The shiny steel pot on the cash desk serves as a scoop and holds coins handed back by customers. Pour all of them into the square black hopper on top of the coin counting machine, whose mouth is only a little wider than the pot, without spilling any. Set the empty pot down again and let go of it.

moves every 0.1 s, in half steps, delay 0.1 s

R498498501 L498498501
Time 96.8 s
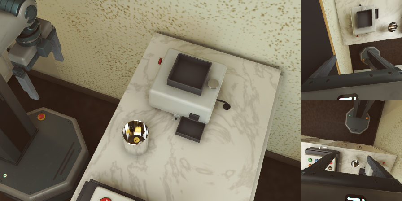C560 R429708386500600500537500593128e387645313 L507695498500600500463500407128e433625454

R499504502506502500500
R501510502516504504500
R506522505529510506500
R510534505542516509500
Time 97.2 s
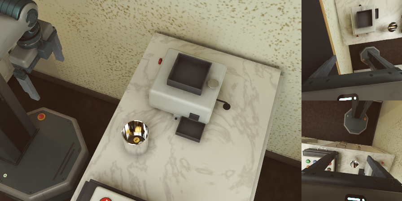C560 R429709387499600505538496592128e387647312 L507695498500600500463500407128e433625455

R517542508553524510500
R522548510560530508500e470608417
R527550513562534507500e462614419 L496498499
R529550514562536505500e455616423
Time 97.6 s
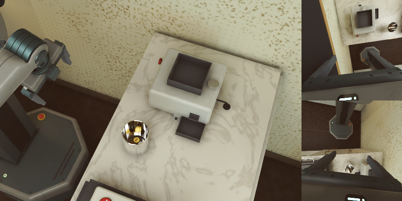C560 R433717388496593535551471581128e384661300 L507695497500600500463500407128e433625455

R532550516562540505500e453618432
R535548515560542506500e449616438
R539550512557544504500e447614447
R543550511557546504500e448608457
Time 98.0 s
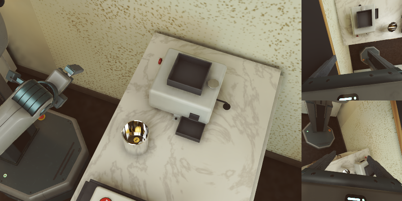C560 R439726390505575566568449552128e376680288 L507695497500600500463500407128e433625454

R542552509556548505500
R542552509556550505500
R541552507554550505500
R539552505554550505500
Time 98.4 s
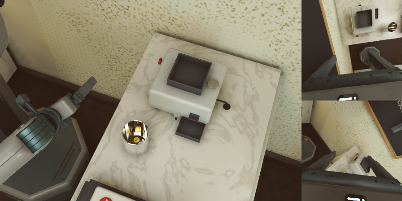C560 R446735392525551583580441513128e367698281 L507695497500600500463500407128e433625454

R540552503552552506500
R538554503551552504500
R538554502551554504500
R535556500549554505500
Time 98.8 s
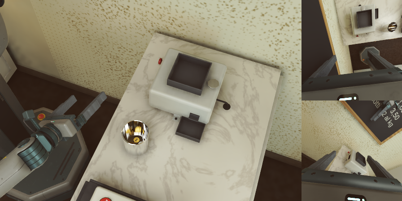C560 R453744392549526583579446471128e359714279 L507695497500600500463500407128e433625454

R535558498547556505500
R536558496545556506500e511596524
R536560494543558506500e520606532
R537564489542560509500e527612542
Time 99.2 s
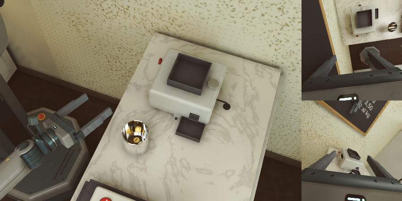C560 R460754391573506568565462434128e359727280 L507695497500600500463500407128e433625454

R534566488538564510500
R533568486532564511500
R532570487529566514500
R529570485524568518500
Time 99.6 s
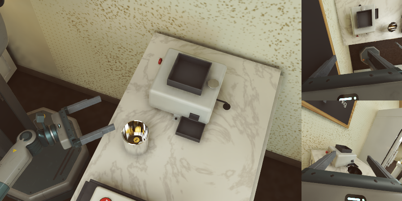C560 R466765389592500538538483409128e364746288 L507695497500600500463500407128e433625454

R523568487521568523500
R518564491517566529500e572594606
R511554495512558528500e571574600
R504540499509546524500
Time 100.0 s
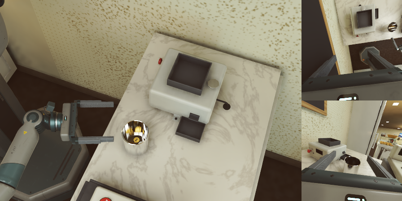C560 R470777386599511501501498400128e373764304 L507695497500600500463500407128e433625454

R500524500505532517500
hold
hold
hold
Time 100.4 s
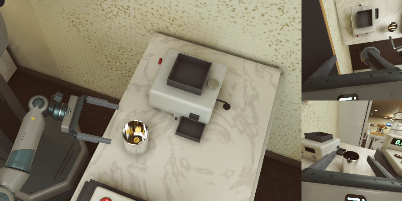C560 R471782386597521484484500401128e381772315 L507695498500600500463500407128e433625454

hold
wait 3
R497496503
hold
hold
